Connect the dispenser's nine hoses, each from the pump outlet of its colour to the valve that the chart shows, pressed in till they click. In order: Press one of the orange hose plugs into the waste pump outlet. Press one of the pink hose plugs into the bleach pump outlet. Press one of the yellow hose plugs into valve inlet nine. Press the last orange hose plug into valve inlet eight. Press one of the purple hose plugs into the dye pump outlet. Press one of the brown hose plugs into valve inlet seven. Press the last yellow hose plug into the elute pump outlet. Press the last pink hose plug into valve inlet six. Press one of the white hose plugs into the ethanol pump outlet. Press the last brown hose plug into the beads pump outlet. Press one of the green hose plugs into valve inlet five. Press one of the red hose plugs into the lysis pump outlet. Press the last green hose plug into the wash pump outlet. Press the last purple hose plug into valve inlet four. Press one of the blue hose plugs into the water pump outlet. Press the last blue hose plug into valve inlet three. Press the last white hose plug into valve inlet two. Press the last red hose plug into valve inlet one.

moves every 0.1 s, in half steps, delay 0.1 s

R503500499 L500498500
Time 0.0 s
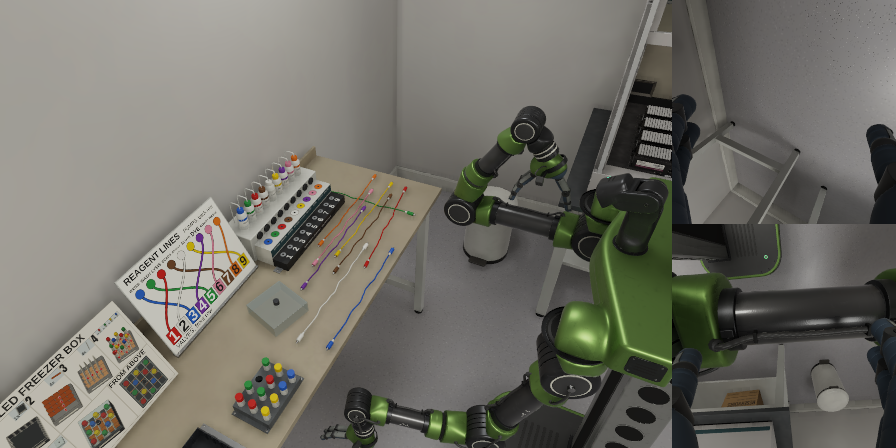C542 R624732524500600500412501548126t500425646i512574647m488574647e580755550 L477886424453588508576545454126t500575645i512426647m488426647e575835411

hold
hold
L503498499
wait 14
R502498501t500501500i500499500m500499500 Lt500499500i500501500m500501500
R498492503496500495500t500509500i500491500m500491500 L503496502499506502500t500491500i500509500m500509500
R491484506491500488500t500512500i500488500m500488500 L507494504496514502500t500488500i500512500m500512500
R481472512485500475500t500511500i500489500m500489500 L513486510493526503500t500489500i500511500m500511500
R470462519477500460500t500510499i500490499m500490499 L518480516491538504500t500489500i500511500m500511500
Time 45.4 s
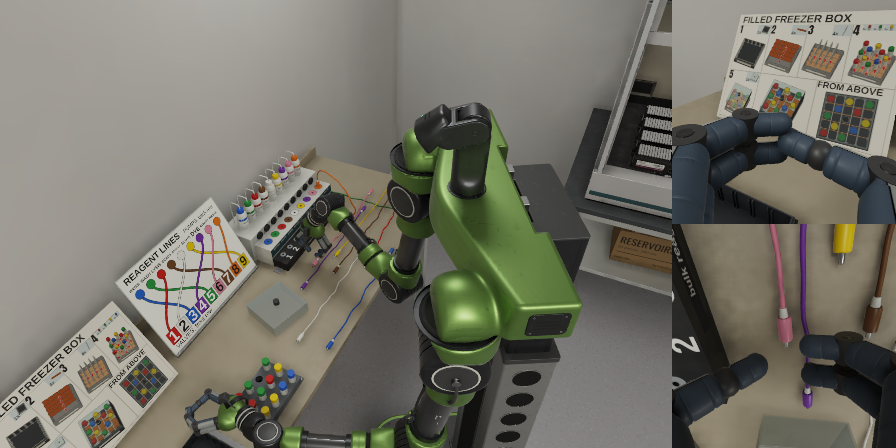C542 R456817567495599489588499452022t500480629i512519631m488519631e527783499 L384791408400502508508507599000t500505628i512496631m488496631e524783378

hold
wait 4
R503504499502500504500
R504512500506500506500
R509526501506500509500
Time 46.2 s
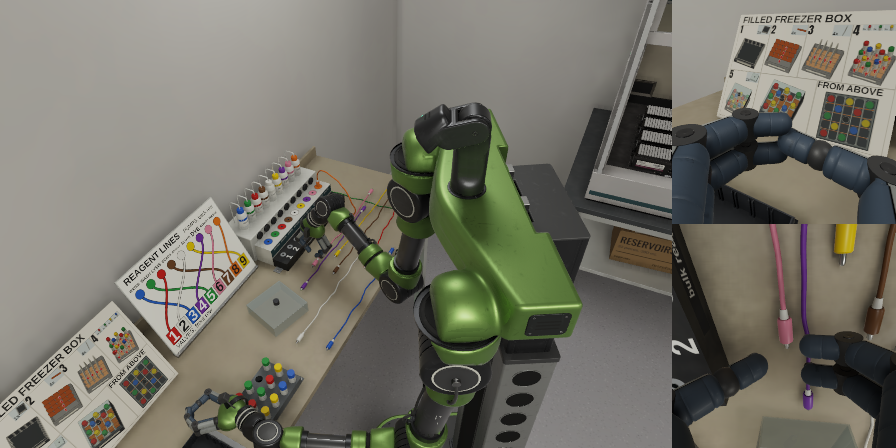C542 R456817567494599489588500452022t500480629i512519631m488519631e527783499 L384791408400502508508507599000t500505628i512496631m488496631e524783378

R508536502506500509500
R507544500505500508500
R504544500
R503540499
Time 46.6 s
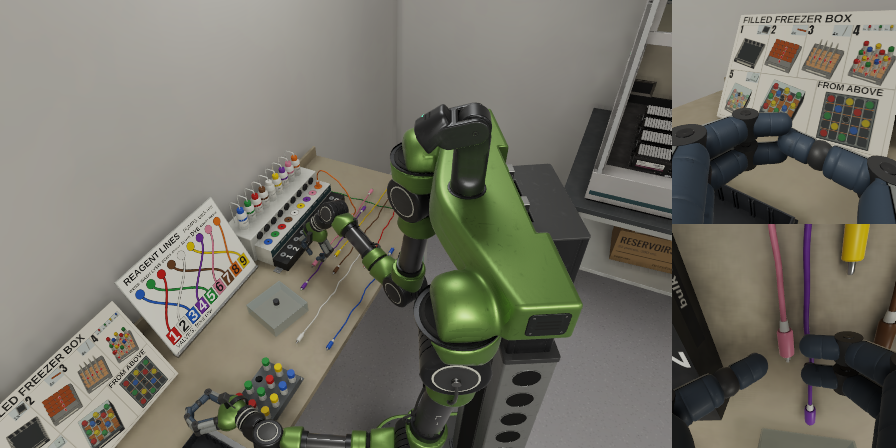C542 R457822567490599492588505452022t500480629i512519631m488519631e529784496 L384791408400502508508507599000t500505628i512496631m488496631e524783378

R503536499
R503532499
R503526499
hold
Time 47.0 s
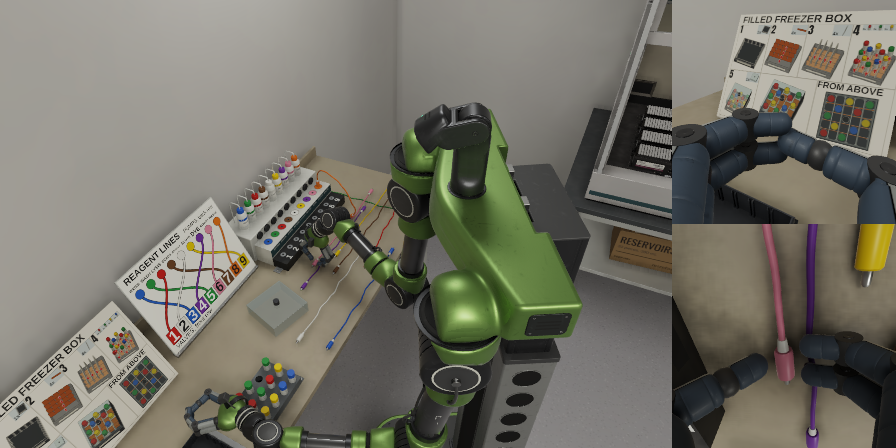C542 R457829568489599493588506452022t500480629i512519630m488519631e530784495 L384791408400502508508507599000t500505628i512496631m488496631e524783378

Rt500504500i500497501m500496500
R500512500i500497502m500496500
Rt500505500i500502502
Rt500505501m500496501
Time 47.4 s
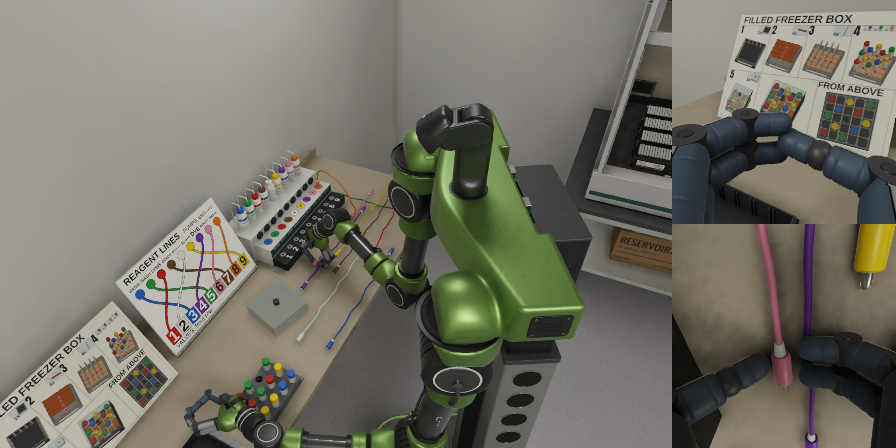C542 R457829567489599493587506452017t500483629i512517628m488517630e530784495 L384791408400502508508507599000t500505628i512496631m488496631e524783378

Rt500505500m500496501
Rt500502500i500503503m500501501
Rt500504497i500499502m500497499
Ri500498502
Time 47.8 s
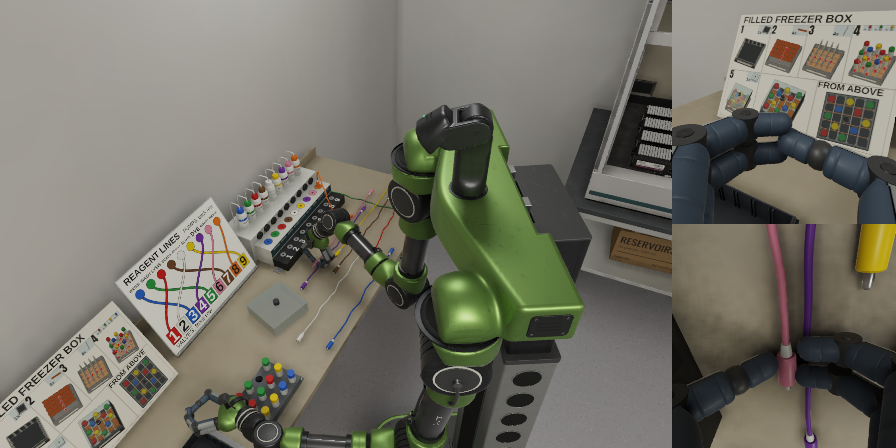C542 R457829567489599493587506452012t500487630i512517627m488515630e530784495 L384791408400502508508507599000t500505628i512496631m488496631e524783378

Rt500502498i500499502m500497500
hold
hold
R500500500
